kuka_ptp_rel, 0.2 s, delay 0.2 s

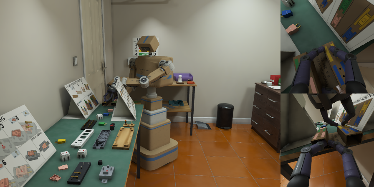R joints 10 -1 -28 80 -11 4 107, 503 23 19, 77 63 0, 61 -75 -26, 0, tips 0 -6 145, 0 8 145. L joints 59 -14 -59 52 13 -79 149, 614 38 48, 68 20 -70, 28 -96 0, 12, tips 0 14 146, 0 -14 147. Torso joints 415. Base. Camera 1580 1735 587, -61 -75 -24, -78 63 0

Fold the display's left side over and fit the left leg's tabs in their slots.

R: PTP_REL {A1 -0.35, A2 -0.64, A3 0.93, A4 0.07, A5 -0.70, A6 0.05, A7 2.42}
R: GRIP(0.3)
L: GRIP(13.4)
